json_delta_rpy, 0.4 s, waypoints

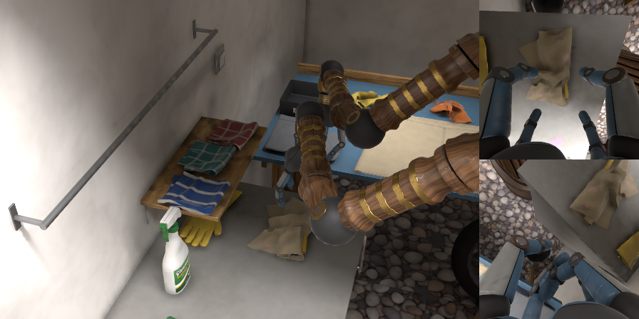R 563 -440 1018, 0 37 -93, 100 -1 0, 73, tips 0 -32 179, -25 0 113, 0 61 181, 14 0 153. L 555 -169 1059, 2 0 -100, -68 -73 -1, 120, tips 0 67 182, 68 0 180, 0 -73 181, -80 0 179. Base. Camera 279 1205 2206, 26 -76 -59, -95 -32 -1

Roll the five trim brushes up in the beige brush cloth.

{"right": {"position": {"x": 0.0, "y": -0.1, "z": 0.0}, "grip": 0.37, "thumb": {"thumb_x": 0.0, "thumb_y": -0.7, "thumb_z": -0.4}, "index": {"index_x": -0.6, "index_y": 0.0, "index_z": 0.3}, "middle": {"middle_x": -0.1, "middle_y": -0.4, "middle_z": -0.1}, "ring": {"ring_x": 1.9, "ring_y": -0.1, "ring_z": -1.5}}, "left": {"position": {"x": -0.1, "y": 0.0, "z": 0.0}, "grip": 0.52, "thumb": {"thumb_x": 0.0, "thumb_y": -14.3, "thumb_z": 0.0}, "index": {"index_x": -11.6, "index_y": 0.0, "index_z": -1.3}, "middle": {"middle_x": 0.0, "middle_y": 7.0, "middle_z": 1.6}, "ring": {"ring_x": -0.2, "ring_y": 0.0, "ring_z": -0.1}}}
